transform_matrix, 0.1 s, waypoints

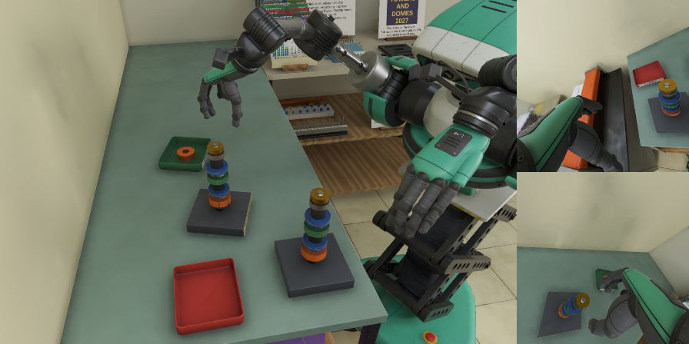R 621 -255 286, 0 1 -100, 28 -96 -1, 58, tips 15 10 124, 24 83 126, 6 83 125, -10 41 66, -22 39 59. L 529 172 281, 0 0 -100, -100 0 0, 96, tips 15 12 123, 21 -106 124, 4 -106 125, -13 -107 122, -28 -104 102. Base. Camera 1006 396 691, -48 -65 -59, -80 60 -1
right matrix: 0.960 0.279 0.001 0.621 0.279 -0.960 0.010 -0.255 0.004 -0.010 -1.000 0.286; gripper: 0.058; thumb: 0.015 0.010 0.124; index: 0.024 0.083 0.126; middle: 0.006 0.083 0.125; ring: -0.010 0.041 0.066; little: -0.022 0.039 0.059
left matrix: 0.000 -1.000 -0.001 0.529 -1.000 0.000 0.002 0.172 -0.002 0.001 -1.000 0.281; gripper: 0.096; thumb: 0.015 0.012 0.123; index: 0.021 -0.106 0.124; middle: 0.004 -0.106 0.125; ring: -0.013 -0.107 0.122; little: -0.028 -0.104 0.102
base: 0.000 0.000 0.000

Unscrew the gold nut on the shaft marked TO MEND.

right matrix: 1.000 0.022 0.002 0.633 0.022 -1.000 0.004 -0.264 0.002 -0.004 -1.000 0.256; ring: -0.010 0.040 0.067
left matrix: 0.000 -1.000 0.000 0.530 -1.000 0.000 0.000 0.171 0.000 0.000 -1.000 0.281
